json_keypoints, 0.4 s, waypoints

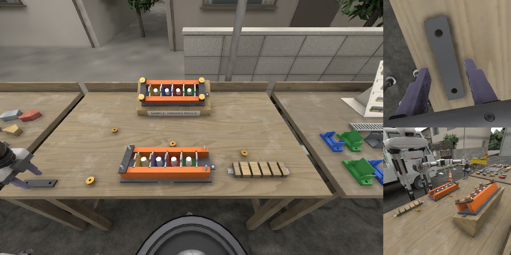R 512 601 38, -1 -1 -100, 100 -1 -1, 44. Base. Head 0 45. Camera 251 0 576, 71 0 -71, 0 -100 0
{"arm": {"points": [513.0, 601.6, 158.4, 479.6, 601.1, 38.7, 543.9, 600.8, 38.0]}, "base": [0.0, 0.0, 0.000], "head": [0.000, 0.786]}

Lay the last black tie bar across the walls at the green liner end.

{"arm": {"points": [513.5, 598.5, 131.6, 480.2, 597.8, 11.9, 544.5, 597.5, 11.3]}, "base": [0.0, 0.1, 0.000]}
